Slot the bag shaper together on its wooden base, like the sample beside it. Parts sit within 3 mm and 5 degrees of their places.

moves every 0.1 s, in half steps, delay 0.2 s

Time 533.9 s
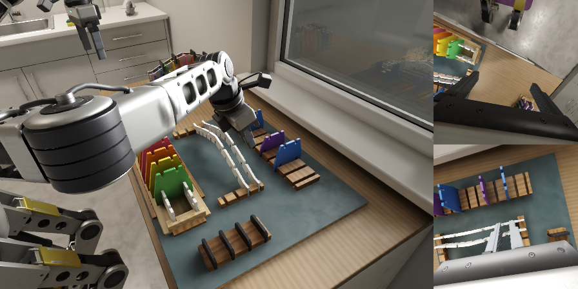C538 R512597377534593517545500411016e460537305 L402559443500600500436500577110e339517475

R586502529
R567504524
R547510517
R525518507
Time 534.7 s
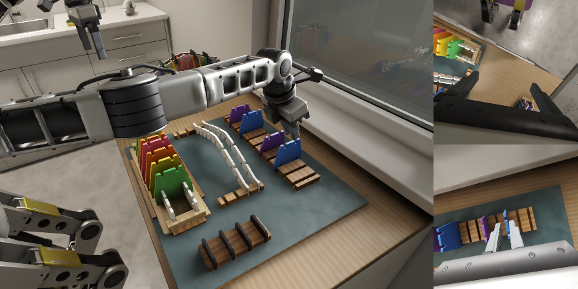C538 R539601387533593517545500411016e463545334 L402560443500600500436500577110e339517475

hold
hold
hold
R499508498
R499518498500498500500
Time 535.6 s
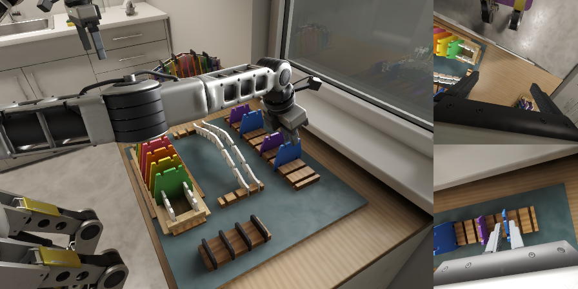C538 R539606386533593517546500411016e463547334 L402560443500600500436500577110e339517475

hold
hold
hold
R500500500500500500484
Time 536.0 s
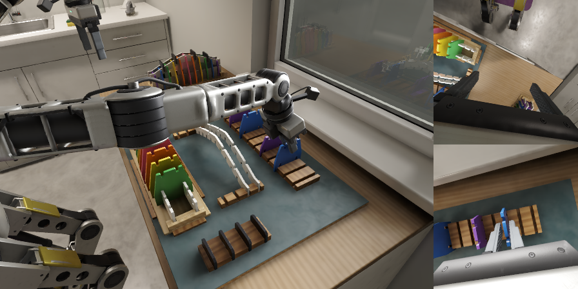C538 R538611387533593517546500411016e463549334 L402560443500600500436500577110e339517475

hold
hold
hold
hold
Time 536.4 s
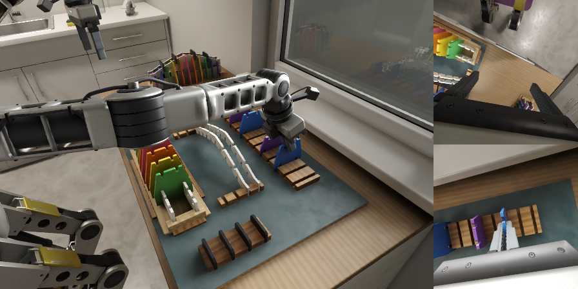C538 R538611386533593517546500411005e463549334 L402560443500600500436500577110e339517475

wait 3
R500488500
R500462500
R495446496
R483446491e501462469
R462460482e498458441
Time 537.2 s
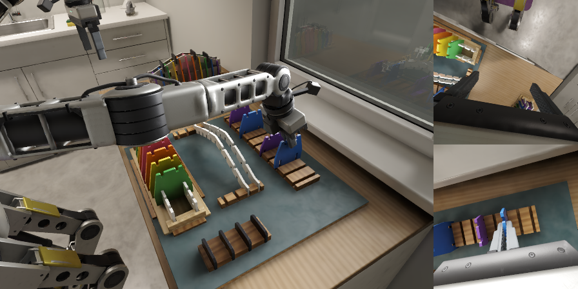C538 R538606387533593518546500411005e463548334 L402560443500600500436500577110e339517475

R437474471
R419484463
R413486460
R410486459498500501500
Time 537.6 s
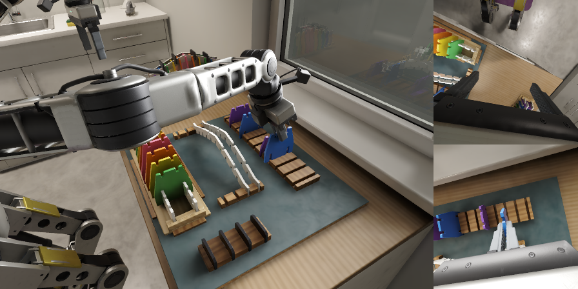C538 R528598382534592517546500411005e463539321 L402560443500600500436500577110e339517475

R410486459
R410486459
R410486459
R411484461
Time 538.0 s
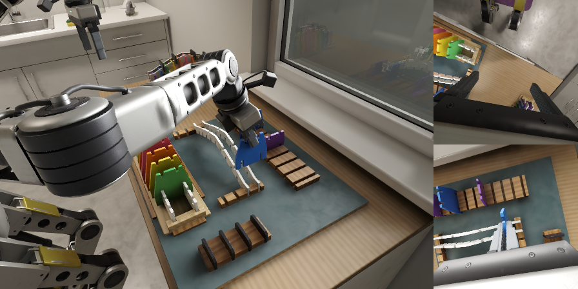C538 R509595373534592517546499411005e458537302 L402560443500600500436500577110e339517475

R413484460
R412484458
R412484458
R413486460
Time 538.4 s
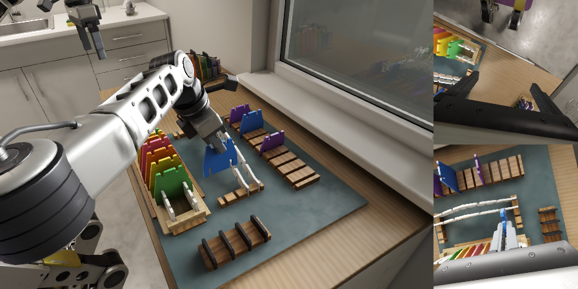C538 R490592364534592517546500411005e452540287 L402560443500600500436500577110e339517475

R415486461
R430498466
R450518478
R472532488
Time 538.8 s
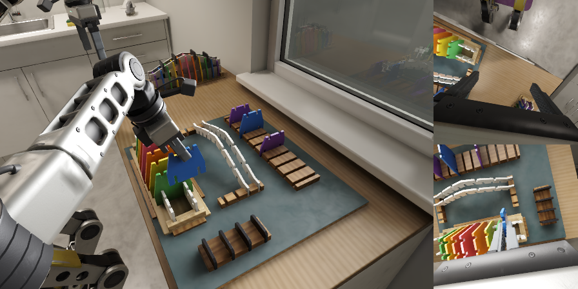C538 R472589356534592517546500411005e444545276 L402560443500600500436500577110e339517475

R491534496
R499526498
R500512500
hold
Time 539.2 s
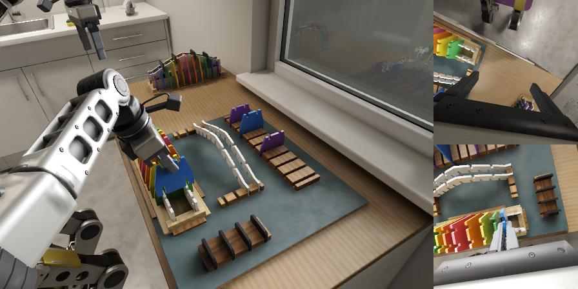C538 R467595353533593517546499411005e441549273 L402560443500600500436500577110e339517475

hold
R502504499
R501508497
R499514498500502500500
R498518501
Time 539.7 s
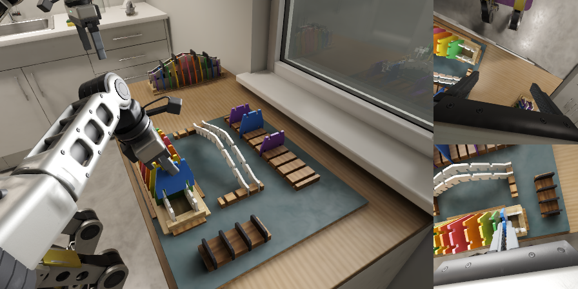C538 R467596353534593517546499411005e441549272 L402560443500600500436500577110e339517475

R500528500
R500536500
R500540500
R500538500
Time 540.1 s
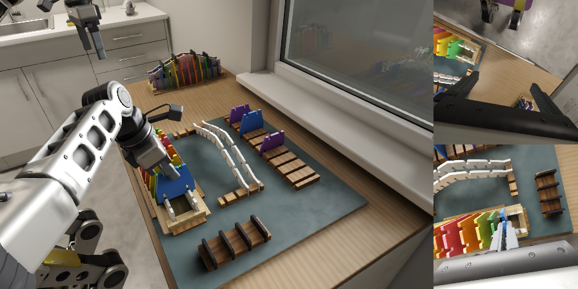C538 R466600353534593516545499411005e441549272 L402560443500600500436500577110e339517475

R500530500
R500520500
R500510500
hold
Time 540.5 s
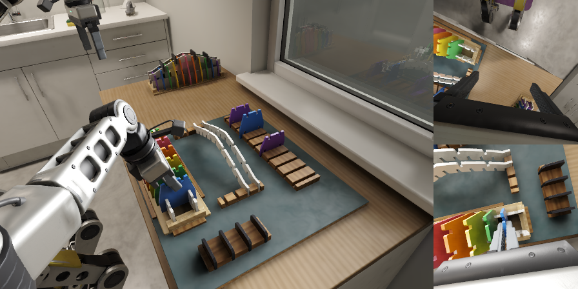C538 R466608353534593516545499411005e441550273 L402560443500600500436500577110e339517475

hold
R500504500501500502511
hold
hold
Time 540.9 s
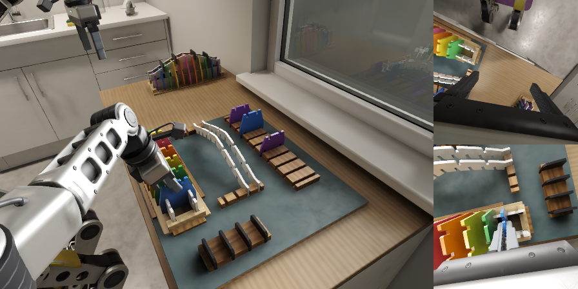C538 R466609353534593517545499411006e441550273 L402560443500600500436500577110e339517475

hold
hold
hold
R500486500
R500462500
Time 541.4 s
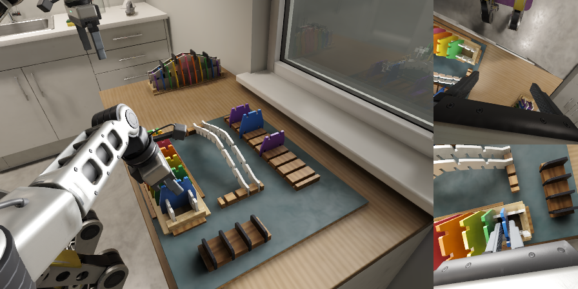C538 R466610353533593517545500411016e441550273 L402560443500600500436500577110e339517475

R501442502
R505436504
R513450518501500497500
R526476538
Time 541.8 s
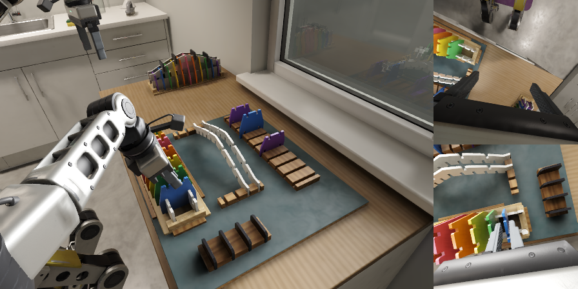C538 R467603353533593517545500411016e441550272 L402559443500600500436500577110e339517475

R543496559501500497500e545460555
R554502575502500496500
R559500584501500495500
R559502586502500496500
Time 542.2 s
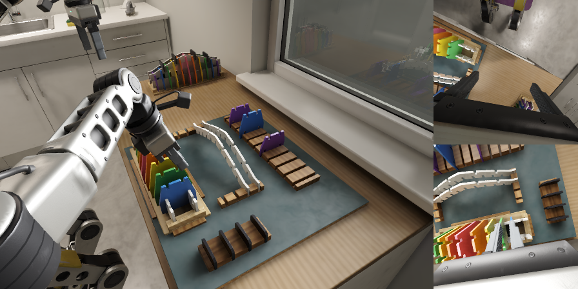C538 R472596361534592517545500411016e447545279 L402559443500600500436500577110e339517475

R560502585502500496500e538474587
R560502585502500496500e531476586
R560502585503498494500e525484585
R560502585e521492585
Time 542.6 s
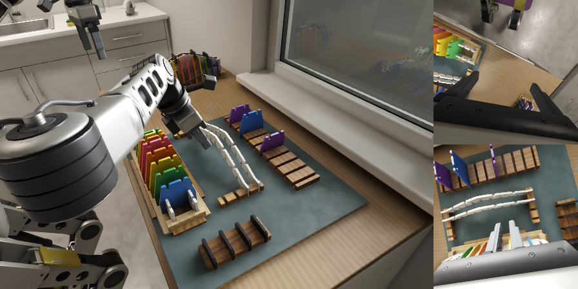C538 R485596379537591518545500411016e457537298 L402560443500600500436500577110e339517475

R560502585504500495500e517496590
R560502585504500495500
R560502585501500495500
R562502584501500495500
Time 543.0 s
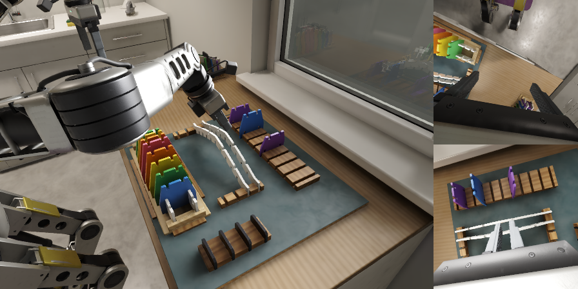C538 R498597397540589520545500411016e461534317 L402559443500600500436500577110e339517475

R560504585504500495500
R557504580504500495500
R548504567
R534508547501500497500
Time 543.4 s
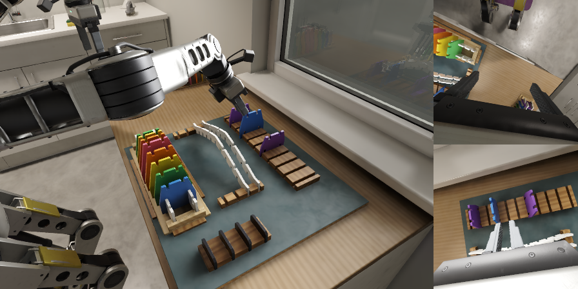C538 R511597416543588521545500411016e462537337 L402560443500600500436500577110e339517475

R519518526501500497500
R509526508
R503524501
R502514499
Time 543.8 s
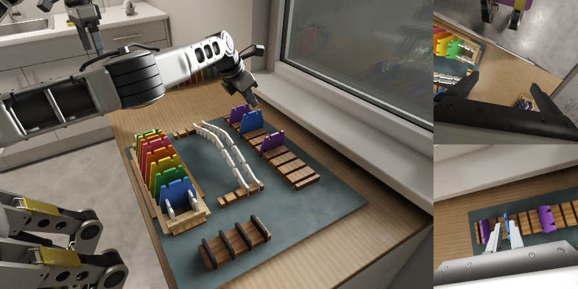C538 R518599427544587522545500411016e459542352 L402560443500600500436500577110e339517475

R500504500
hold
hold
R500508500
